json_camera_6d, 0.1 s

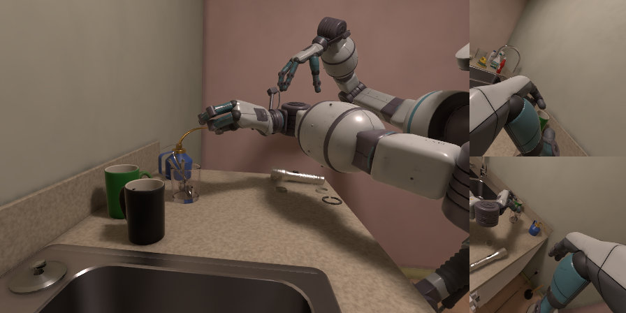R 257 -267 994, -4 97 22, -97 1 -23, 119, tips 21 -14 152, 30 130 154, 6 130 155. L -77 -76 651, -93 27 23, 27 12 96, 28, tips 24 -24 135, 25 -92 135, 9 -54 92. Camera 262, 4 -97 -22
{"right": {"position": [0.257, -0.267, 0.994], "rotation": [0.227, 0.226, -0.947, -0.973, 0.009, -0.231], "gripper": 0.119, "thumb": [0.021, -0.014, 0.152], "index": [0.030, 0.130, 0.154], "middle": [0.006, 0.130, 0.155]}, "left": {"position": [-0.077, -0.076, 0.651], "rotation": [-0.236, -0.955, 0.181, 0.268, 0.115, 0.957], "gripper": 0.028, "thumb": [0.024, -0.024, 0.135], "index": [0.025, -0.092, 0.135], "middle": [0.009, -0.054, 0.092]}}

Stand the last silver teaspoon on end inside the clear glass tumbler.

{"right": {"position": [0.256, -0.267, 0.994], "rotation": [0.227, 0.227, -0.947, -0.973, 0.010, -0.230], "gripper": 0.119, "thumb": [0.021, -0.014, 0.152], "index": [0.030, 0.130, 0.154], "middle": [0.006, 0.130, 0.155]}, "left": {"position": [-0.068, -0.093, 0.646], "rotation": [-0.236, -0.955, 0.181, 0.268, 0.115, 0.957], "gripper": 0.029, "thumb": [0.024, -0.024, 0.134], "index": [0.025, -0.092, 0.135], "middle": [0.009, -0.054, 0.093]}}
